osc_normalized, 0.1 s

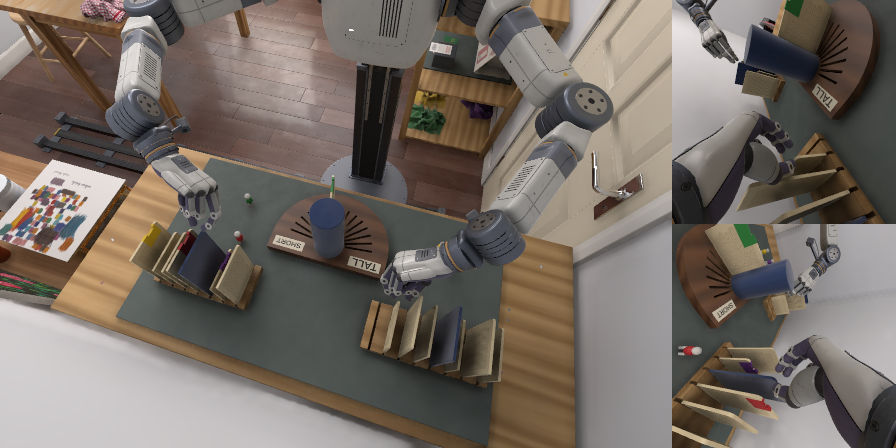R 695 -227 1087, 62 6 -78, -1 100 6, 16, tips 15 32 125, 23 62 126, 7 62 125, -10 40 67, -21 39 60. L 703 206 1006, 50 -3 -87, 6 100 0, 16, tips 15 -31 124, 24 -62 126, 6 -62 126, -10 -40 66, -21 -39 60. Base. Camera 910 128 1678, -43 -13 -89, -27 96 -1

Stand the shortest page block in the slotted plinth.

[0.000, 0.000, 0.000, 0.000, 0.000, 0.000, 0.67, 0.000, 0.000, 0.000, 0.000, 0.000, 0.000, 0.000, 0.000, 0.000, 0.000, 0.000, 0.000, 0.000, 0.000, 0.000, 0.020, 0.001, -0.029, -0.015, 0.002, 0.000, 0.68, 0.000, 0.000, 0.000, 0.000, 0.000, 0.000, 0.000, 0.000, 0.000, 0.000, 0.000, 0.000, 0.000, 0.000, 0.000, 0.000, 0.000, 0.000]
